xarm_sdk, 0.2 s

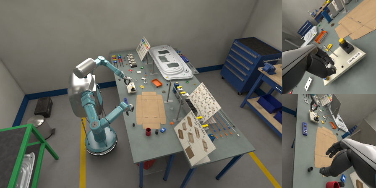R 411 -335 249, -1 0 -100, 70 71 -1, 45, tips 15 17 125, 24 76 125, 6 77 125. L 499 292 98, 0 0 -100, -100 0 0, 7, tips 15 -35 124, 24 -57 126, 7 -57 125. Base. Camera 263 -1344 1466, 18 70 -69, 97 -25 0
right.set_servo_cartesian([411.3, -334.5, 248.8, -179.6, -0.2, 135.6])
right.set_gripper_position(399)
right.move_thumb(15.3, 16.6, 124.6)
right.move_index(24.3, 76.3, 125.4)
right.move_middle(6.1, 77.1, 125.4)
left.set_servo_cartesian([499.3, 291.8, 98.4, -180.0, -0.2, -89.9])
left.set_gripper_position(65)
left.move_thumb(15.5, -34.5, 124.3)
left.move_index(23.8, -56.9, 125.7)
left.move_middle(6.7, -56.9, 124.9)
base.move(0.0, 0.0, 0.0)

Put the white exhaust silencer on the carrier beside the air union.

right.set_servo_cartesian([411.3, -334.6, 248.8, -179.5, -0.2, 135.6])
right.set_gripper_position(402)
right.move_thumb(15.5, 17.0, 124.6)
right.move_index(24.3, 76.4, 125.3)
right.move_middle(6.1, 77.2, 125.3)
left.set_servo_cartesian([504.0, 310.1, 88.1, -179.9, -0.1, -89.8])
left.set_gripper_position(0)
left.move_thumb(17.2, -42.2, 122.2)
left.move_index(22.6, -52.4, 124.5)
left.move_middle(6.5, -54.4, 123.9)
base.move(0.0, 0.2, 0.0)
